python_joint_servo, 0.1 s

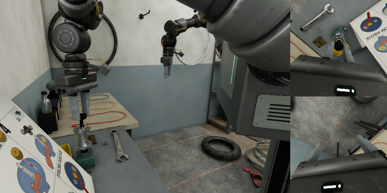R joints -19 125 14 117 -67 26 133, 396 -495 1008, 0 0 -100, 0 100 0, 110. L joints 117 21 -115 98 -71 23 159, 539 176 971, 0 0 -100, 11 99 0, 27. Torso joints 666. Camera 231 547 1146, 28 -92 -26, -96 -29 1
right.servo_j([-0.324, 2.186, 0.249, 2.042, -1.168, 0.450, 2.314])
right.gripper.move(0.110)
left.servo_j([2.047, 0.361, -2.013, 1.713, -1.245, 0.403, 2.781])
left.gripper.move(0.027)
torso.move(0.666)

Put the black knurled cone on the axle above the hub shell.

left.servo_j([2.045, 0.360, -2.014, 1.709, -1.244, 0.402, 2.778])
left.gripper.move(0.000)
